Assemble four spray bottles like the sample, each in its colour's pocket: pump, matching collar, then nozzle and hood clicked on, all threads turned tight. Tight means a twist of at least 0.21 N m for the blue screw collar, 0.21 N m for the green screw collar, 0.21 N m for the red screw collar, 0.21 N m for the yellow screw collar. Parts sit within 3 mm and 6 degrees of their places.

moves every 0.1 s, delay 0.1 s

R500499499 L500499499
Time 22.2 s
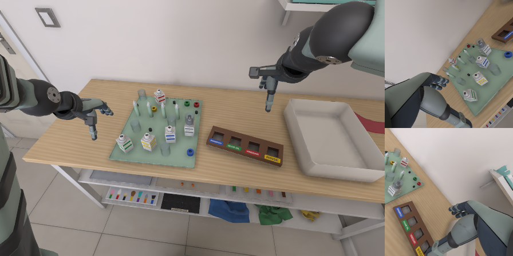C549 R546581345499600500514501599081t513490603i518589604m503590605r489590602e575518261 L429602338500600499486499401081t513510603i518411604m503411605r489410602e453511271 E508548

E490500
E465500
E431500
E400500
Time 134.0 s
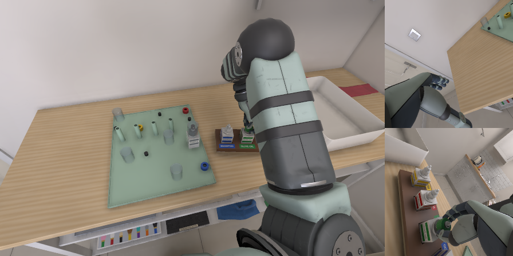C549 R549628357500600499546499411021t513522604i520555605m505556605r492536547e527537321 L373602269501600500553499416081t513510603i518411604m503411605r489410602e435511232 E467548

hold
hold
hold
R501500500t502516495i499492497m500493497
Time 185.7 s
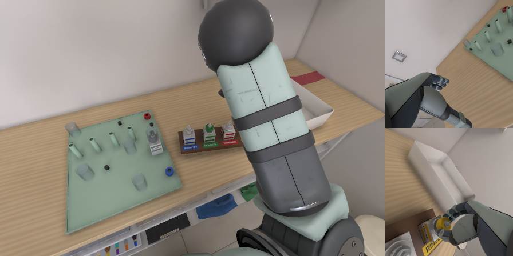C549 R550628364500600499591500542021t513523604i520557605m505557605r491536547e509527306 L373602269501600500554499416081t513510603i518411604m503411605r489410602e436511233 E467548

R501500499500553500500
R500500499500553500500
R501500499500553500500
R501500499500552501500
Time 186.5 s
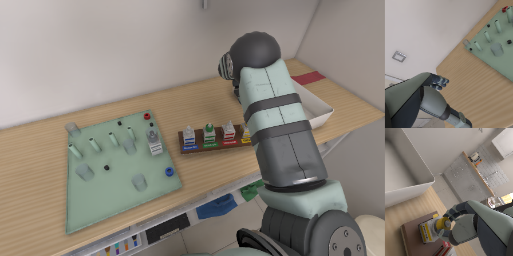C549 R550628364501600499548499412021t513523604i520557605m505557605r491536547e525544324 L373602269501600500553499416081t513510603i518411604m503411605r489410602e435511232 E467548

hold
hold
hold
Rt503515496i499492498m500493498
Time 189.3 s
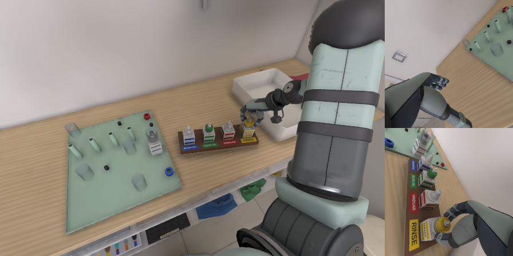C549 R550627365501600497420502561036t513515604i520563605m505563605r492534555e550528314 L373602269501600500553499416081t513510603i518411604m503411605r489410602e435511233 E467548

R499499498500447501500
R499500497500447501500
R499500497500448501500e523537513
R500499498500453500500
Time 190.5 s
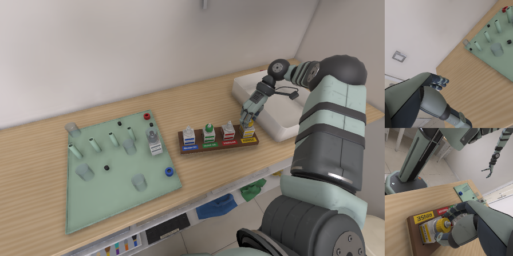C549 R550628364500600498419499441034t513516604i520563605m505563605r492534555e567553323 L373602269501600500554499416081t513510603i518411604m503411605r489410602e435511233 E467548

R499499498t500505500i500494500m500495500
Rt500504500i500494500m500495500
R500499498500503500500t500501500m500495500
R500499498500516500500t500507498i499497499m500498499
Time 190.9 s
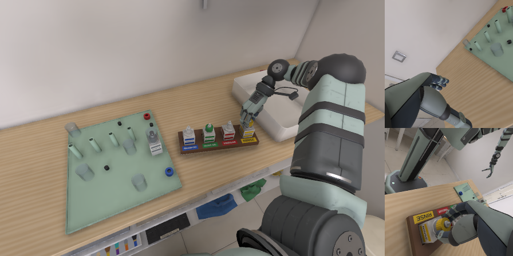C549 R550628364500600499419499441025t513520605i520557606m505557605r492534555e566553324 L373602269501600500554499416081t513510603i518411604m503411605r489410602e435511233 E467548

R499499498500532500500t501515496i499495498m500496498r500500497
R499499498500544499500t502521493i498492497m500493496
R500498499500550499500t503519494
R501498500500552500500t504519494i499490497m499490496r500500498
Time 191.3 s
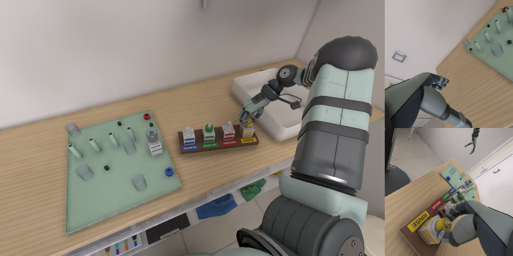C549 R549628364500600498401500488022t511522604i520556605m506557605r492534553e562544321 L373602269501600500554499416081t513510603i518411604m503411605r489410602e435511233 E467548

R501499500501553500500t504518495m499490497r500500498
R501499499501553499500r500500498
R500499499500553499500i498490497m500491497r500500498
R499499499500553499500
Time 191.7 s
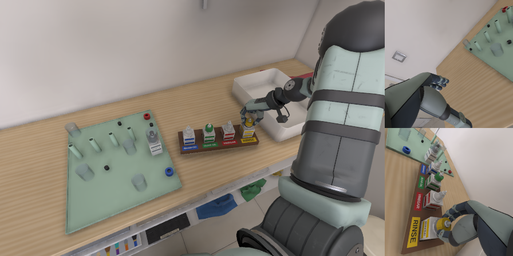C549 R550628365500600498422502562021t512522604i521556605m505556605r492534551e555530314 L373602269501600500554499416081t513510603i518411604m503411605r489410602e435511233 E467548

R499499499501552499500t503519494r500501498
R500499498501551500500
R500500498501551500500
R499500498501550500500r500501498e446498493
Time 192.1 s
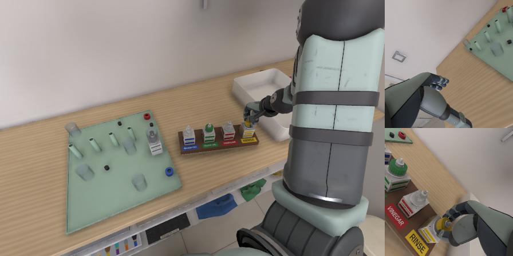C549 R550628364500600498487502599021t512522604i520556605m505556605r492535548e541521308 L373602269501600500554499416081t513510603i518411604m503411605r489410602e435511233 E467548

R499499498501549500500
R500499498500550500500
R500499499500552500500
R499499499501553500500
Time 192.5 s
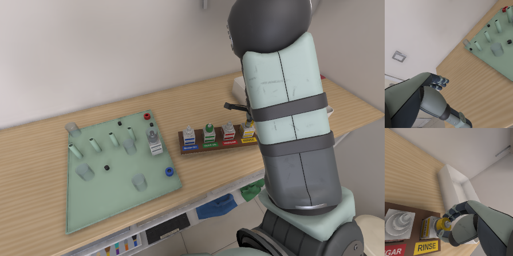C549 R550628364500600498557501582021t512522604i520556605m505556605r492536547e518522305 L373602269501600500554499416081t513510603i518411604m503411605r489410602e435511233 E467548

R499499499501554500500
R499500499501554500500
R500500499500553500500
R500500499500553501500
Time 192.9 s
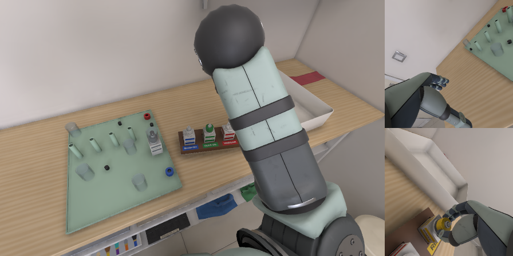C549 R550628364500600500599500517021t512522604i520556605m505556605r492536547e508529308 L373602269501600500554499416081t513510603i518411604m503411605r489410602e436511233 E467548

R500500499500553501500
R501500499500553500500
R501500499500553500500
R501500499500549501500
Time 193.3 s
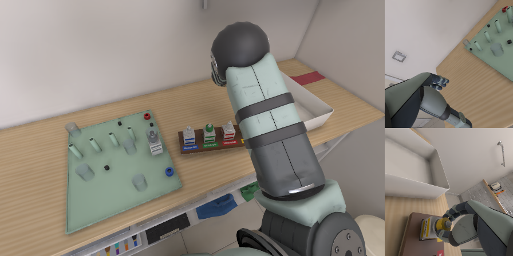C549 R550629364501600500581499442021t512522604i520556605m505556605r492536547e515537318 L373602269501600500553499416081t513510603i518411604m503411605r489410602e435511233 E467548

R501500499500543501500
R501499499500528501500t504519494
R500499498500512501500
hold
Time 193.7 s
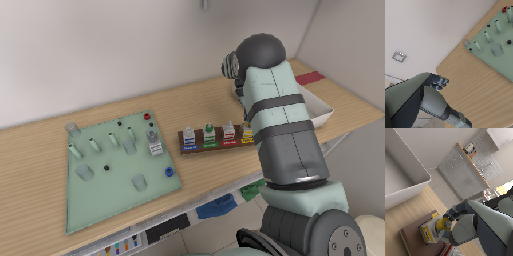C549 R550629364500600500541500409021t513522604i520556605m505556605r492536547e526544325 L373602269501600500553499416081t513510603i518411604m503411605r489410602e435511232 E467548

hold
hold
R501498500499499500500t503518495i498491498m500492497
Rt501508498i499496499m500497499
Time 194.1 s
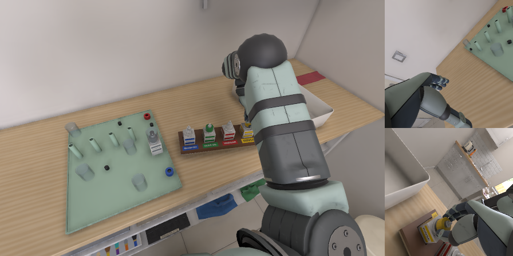C549 R551629364500600500540500409021t513522604i520556605m505556605r492536547e527544325 L373602269501600500554499416081t513510603i518411604m503411605r489410602e435511233 E467548

Rt500499500i501500500m499500500
R500499498500498500500i500501500m500501500
R499499498500484500500
R499499498500468500500t500500499i500501500m500501500
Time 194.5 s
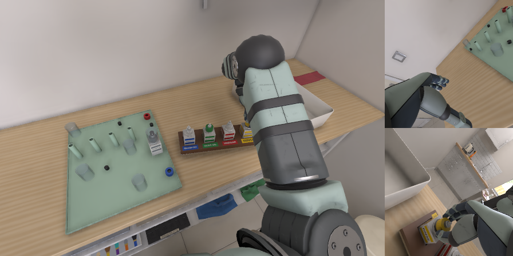C549 R551629364500600499544499410025t513520604i521557605m505557605r492536547e527545325 L373602269501600500553499416081t513510603i518411604m503411605r489410602e435511232 E467548

R499498498501456500500t500499500i500502500m500502500
R499498497501450500500t500495500i500505500m500506500r500499501
R499498498500448499500t499495500r500499504e469481474
R500499498500447499500t499497500
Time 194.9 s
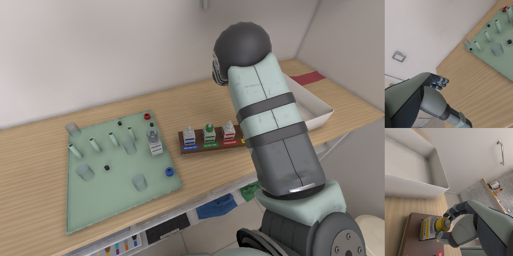C549 R550628364500600499590499457031t513517604i520561605m505561605r492535547e516537318 L373602269501600500554499416081t513510603i518411604m503411605r489410602e436511233 E467548

R501499499500447500500m500501500r500499505
R501499500500448501500r500499505
R501499500500448501500e497486484
R502499500500447500500r500500503
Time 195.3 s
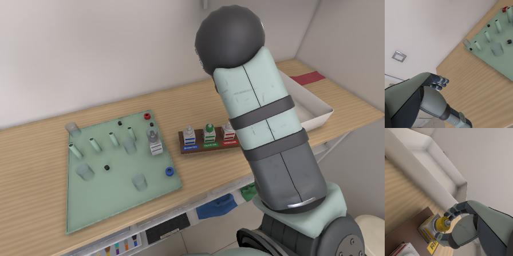C549 R550628364500600498594501534035t513515604i520563605m505563605r492534553e509530308 L373602269501600500554499416081t513510603i518411604m503411605r489410602e436511233 E467548

R501499501500447500500
R501499501500447501500
R502500501500448501500e547487506
R502500501500449500500e546495510
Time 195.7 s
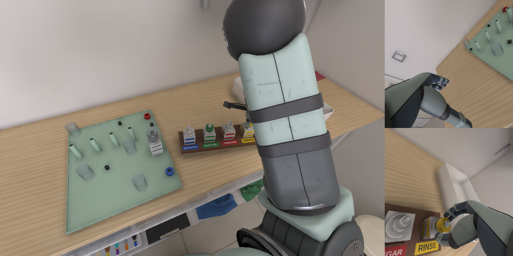C549 R550628364500600498543502590035t513515604i520563605m505563605r492534555e517523305 L373602269501600500553499416081t513510603i518411604m503411605r489410602e436511233 E467548

R501499501500448500500
R500499500499447500500
R500499500499446501500
R500499500500446501500e542518514
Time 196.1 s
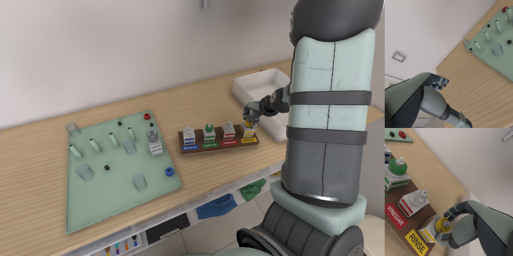C549 R550628365501600497468503595035t513515604i520563605m505563605r492534555e539522309 L373602269501600500553499416081t513510603i518411604m503411605r489410602e435511233 E467548

R500499499500446501500
R499499498500447501500
R499499498500447501500
R499499498500447501500
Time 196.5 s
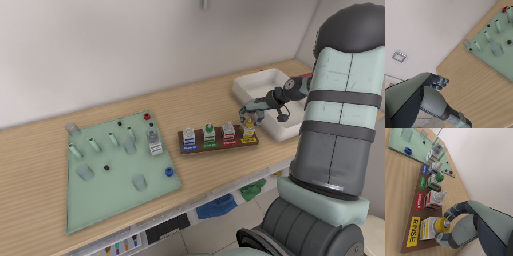C549 R550628365501600497410502544035t513515604i520563605m505563605r492534555e554531315 L373602269501600500553499416081t513510603i518411604m503411605r489410602e435511233 E467548

R499500498500447501500
R499500498500448501500e520538514
R500499498500452500500
R501498498500460500500
